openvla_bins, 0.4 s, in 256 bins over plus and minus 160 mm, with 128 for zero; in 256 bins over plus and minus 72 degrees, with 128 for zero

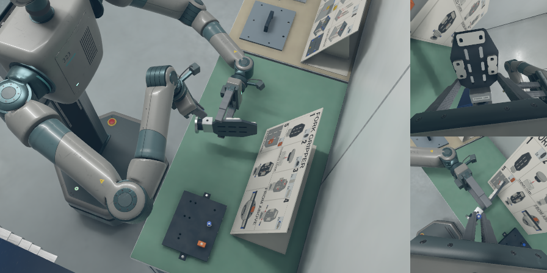R -13 -79 1353, 41 30 86, 41 78 -46, 13. L 53 -33 1433, -35 85 -40, -10 -46 -88, 105. Base. Camera 1415, -1 -43 -90

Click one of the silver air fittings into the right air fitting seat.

135 133 143 129 129 128 0 128 128 128 128 128 128 189 128 128 128
